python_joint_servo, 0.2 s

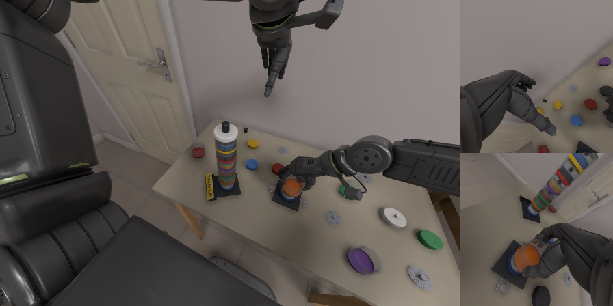R joints 109 39 -118 115 116 -36 -31, 417 -33 78, 0 0 -100, -1 100 0, 48, tips 12 7 104, 20 67 105, 5 68 104, -9 36 47, -18 35 43. L joints 147 34 -117 108 102 -71 68, 482 101 332, 0 0 -100, -100 -1 0, 81, tips 13 10 103, 18 -89 104, 3 -90 105, -11 -90 102, -24 -88 86. Torso joints 622. Base. Camera 119 35 490, 59 29 -75, 44 -90 0
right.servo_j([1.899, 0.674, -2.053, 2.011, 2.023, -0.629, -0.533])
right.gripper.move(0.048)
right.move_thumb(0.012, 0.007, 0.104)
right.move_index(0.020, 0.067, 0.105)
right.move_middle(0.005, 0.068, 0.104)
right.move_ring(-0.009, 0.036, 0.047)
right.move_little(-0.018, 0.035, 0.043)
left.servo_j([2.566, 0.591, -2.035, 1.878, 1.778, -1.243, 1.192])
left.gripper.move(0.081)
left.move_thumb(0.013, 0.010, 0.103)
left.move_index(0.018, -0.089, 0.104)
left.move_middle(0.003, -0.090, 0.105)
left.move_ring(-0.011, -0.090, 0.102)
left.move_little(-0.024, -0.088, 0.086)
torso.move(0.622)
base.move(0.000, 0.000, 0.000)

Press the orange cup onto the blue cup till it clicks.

right.servo_j([1.899, 0.678, -2.046, 2.010, 2.031, -0.640, -0.535])
right.gripper.move(0.034)
right.move_thumb(0.013, 0.018, 0.104)
right.move_index(0.019, 0.062, 0.105)
right.move_middle(0.005, 0.063, 0.104)
left.servo_j([2.565, 0.589, -2.034, 1.871, 1.780, -1.245, 1.187])
torso.move(0.621)
